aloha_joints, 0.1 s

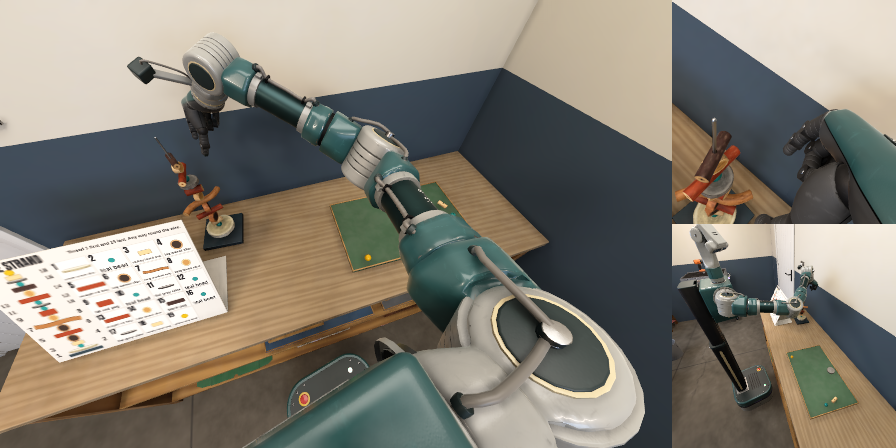R joints 77 18 -57 72 58 -72 43, 703 38 352, -4 33 -94, 99 15 1, 43, tips 15 7 124, 15 87 126, 7 43 74, -10 40 65, -21 39 59. Torso joints 727. Base. Head -28 55. Camera 120 -36 688, 51 -27 -82, -46 -89 0
[1.344, 0.311, -0.986, 1.250, 1.014, -1.257, 0.750, 0.45, 0.015, 0.007, 0.124, 0.015, 0.087, 0.126, 0.007, 0.043, 0.074, -0.010, 0.040, 0.065, -0.021, 0.039, 0.059, 0.727, 0.000, 0.000, 0.000, -0.481, 0.955]

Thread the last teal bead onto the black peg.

[1.275, 0.403, -1.032, 1.448, 0.889, -1.287, 1.012, 0.28, 0.015, 0.020, 0.124, 0.015, 0.076, 0.126, 0.007, 0.043, 0.074, -0.010, 0.040, 0.066, -0.021, 0.039, 0.059, 0.728, 0.000, 0.000, 0.000, -0.480, 0.955]
